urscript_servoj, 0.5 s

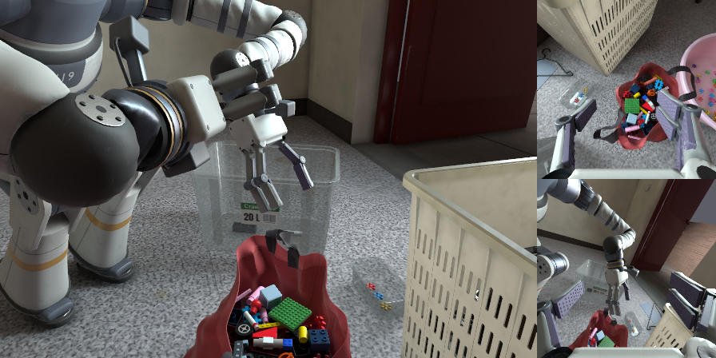R joints 151 40 44 84 24 -73 32, 500 -70 521, -26 96 -8, 89 27 37, 120. L joints 119 42 81 128 31 78 85, 506 107 332, 55 -9 -83, -17 -99 0, 93. Torso joints 33. Camera 771 -429 618, -45 80 -40, 87 50 0
servoj([2.6380, 0.7038, 0.7605, 1.4630, 0.4239, -1.2654, 0.5670]) # right
rq_move(0) # right
servoj([2.0743, 0.7259, 1.4133, 2.2299, 0.5477, 1.3560, 1.4903]) # left
rq_move(58) # left
set_torso([0.033])

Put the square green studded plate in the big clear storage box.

servoj([2.6375, 0.7041, 0.7606, 1.4623, 0.4241, -1.2666, 0.5668]) # right
servoj([1.9467, 0.4779, 1.3624, 1.7978, 0.5069, 1.1633, 1.4565]) # left
rq_move(109) # left
